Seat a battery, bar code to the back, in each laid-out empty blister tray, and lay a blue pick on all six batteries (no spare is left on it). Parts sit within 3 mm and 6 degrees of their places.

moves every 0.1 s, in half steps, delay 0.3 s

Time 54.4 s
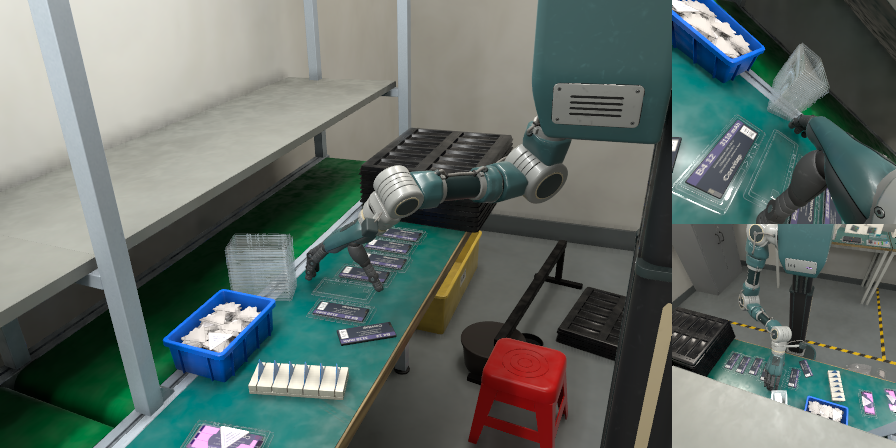C525 R496648494499600501407499537096t515475615i521617617m504617618r488617615l472614595e593606523

Rt500501501i500499500m500501500
Rt500502501i500498501m500500501
Rt500506502i500496502m500498501
Rt500503502i500497502m500495503r500495503l500495504
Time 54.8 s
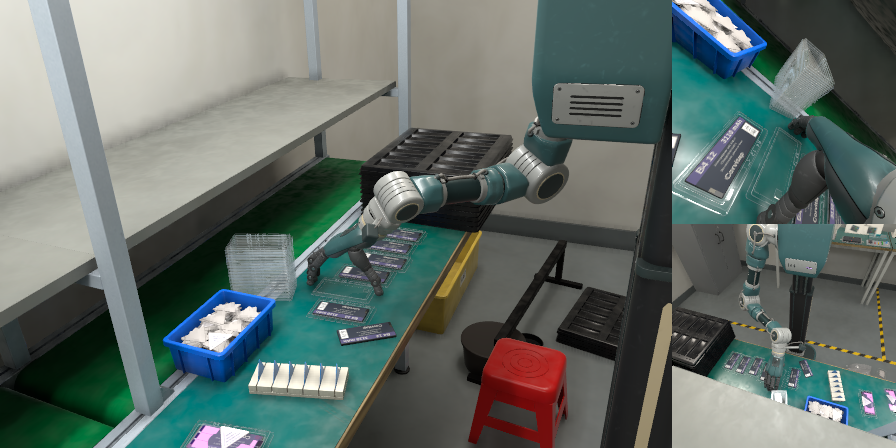C525 R496650494499600501407498537096t515479617i521615618m504615619r488617616l472614595e593607523

R500500496500498498500t500502502i500498502
Rt500498499i500502499m500501500
Rt500500499r500497502l500497502
Rt500502500i500499500m500499500r500500501l500499500
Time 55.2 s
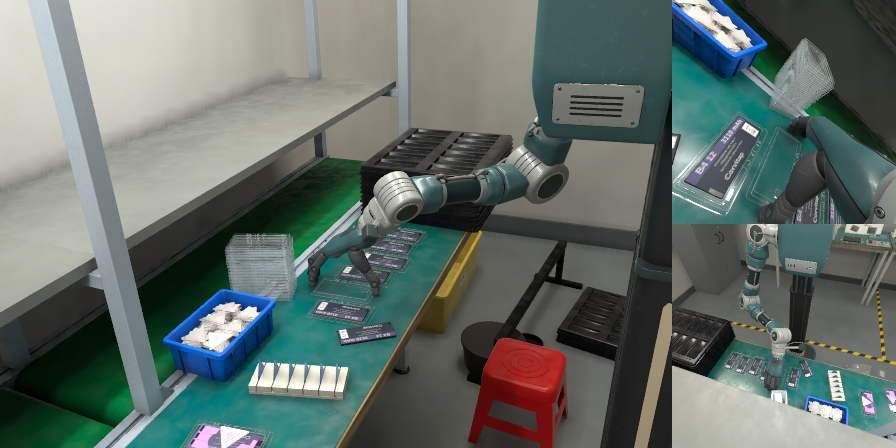C525 R496650494499600501407498537096t515482619i521612620m504613621r488614617l472611597e593606523

Rt500502501l500501499
hold
Rr500496502l500497502
hold
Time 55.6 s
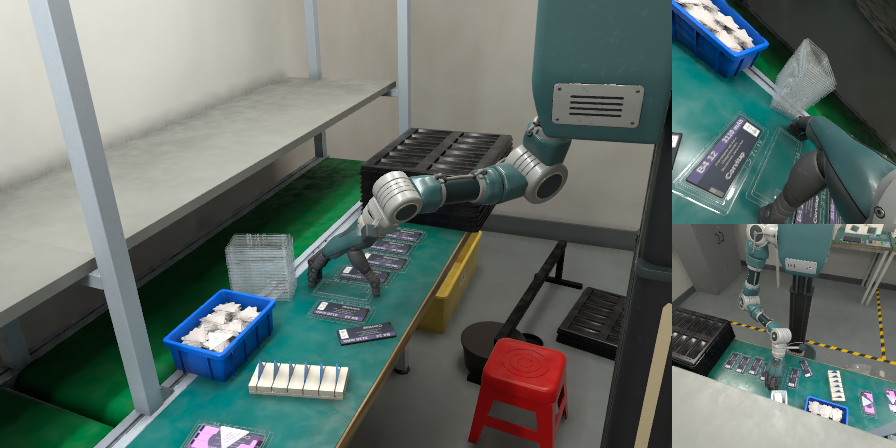C525 R496650493500600501407499536096t515483619i521613620m504613621r488612619l472608600e593606523

R502500498
R502500496
R505502494500502500500
R505502492
